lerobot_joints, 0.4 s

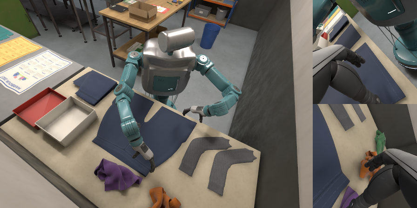R joints 99 12 -52 38 67 -66 -47, 786 -159 901, 29 -18 -94, 53 85 0, 96, tips 15 -10 124, 21 104 125, 4 104 125. L joints 91 40 -60 92 114 -97 -66, 494 158 891, 0 0 -100, 53 85 0, 96, tips 15 10 124, 21 -104 125, 4 -104 125. Torso joints 152. Base. Camera 1010 -151 1684, -61 7 -79, 2 100 7
{"right_j1.pos": 99.4, "right_j2.pos": 12.4, "right_j3.pos": -51.7, "right_j4.pos": 38.0, "right_j5.pos": 66.7, "right_j6.pos": -65.7, "right_j7.pos": -47.1, "right_grip.pos": 100, "right_thumb_x.pos": 15.3, "right_thumb_y.pos": -10.2, "right_thumb_z.pos": 123.7, "right_index_x.pos": 21.1, "right_index_y.pos": 103.6, "right_index_z.pos": 124.9, "right_middle_x.pos": 4.1, "right_middle_y.pos": 104.1, "right_middle_z.pos": 125.3, "left_j1.pos": 91.1, "left_j2.pos": 39.9, "left_j3.pos": -60.2, "left_j4.pos": 92.5, "left_j5.pos": 114.3, "left_j6.pos": -96.8, "left_j7.pos": -65.7, "left_grip.pos": 100, "left_thumb_x.pos": 15.2, "left_thumb_y.pos": 10.2, "left_thumb_z.pos": 123.7, "left_index_x.pos": 21.2, "left_index_y.pos": -103.6, "left_index_z.pos": 124.9, "left_middle_x.pos": 4.1, "left_middle_y.pos": -104.0, "left_middle_z.pos": 125.3, "t1.pos": 151.8, "forward.pos": 0.0, "left.pos": 0.0, "turn_left.pos": 0.0}

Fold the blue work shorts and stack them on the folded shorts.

{"right_j1.pos": 97.6, "right_j2.pos": 12.3, "right_j3.pos": -51.8, "right_j4.pos": 38.0, "right_j5.pos": 66.2, "right_j6.pos": -64.4, "right_j7.pos": -47.5, "right_grip.pos": 90, "right_thumb_x.pos": 15.3, "right_thumb_y.pos": -6.6, "right_thumb_z.pos": 124.2, "right_index_x.pos": 21.1, "right_index_y.pos": 99.8, "right_index_z.pos": 125.2, "right_middle_x.pos": 4.1, "right_middle_y.pos": 101.6, "right_middle_z.pos": 125.3, "left_j1.pos": 89.2, "left_j2.pos": 40.3, "left_j3.pos": -60.6, "left_j4.pos": 93.0, "left_j5.pos": 113.0, "left_j6.pos": -95.6, "left_j7.pos": -66.8, "left_grip.pos": 90, "left_thumb_x.pos": 15.3, "left_thumb_y.pos": 6.5, "left_thumb_z.pos": 124.2, "left_index_x.pos": 21.2, "left_index_y.pos": -99.8, "left_index_z.pos": 125.2, "left_middle_x.pos": 4.1, "left_middle_y.pos": -101.4, "left_middle_z.pos": 125.3, "t1.pos": 151.8, "forward.pos": -0.1, "left.pos": -0.1, "turn_left.pos": 0.0}
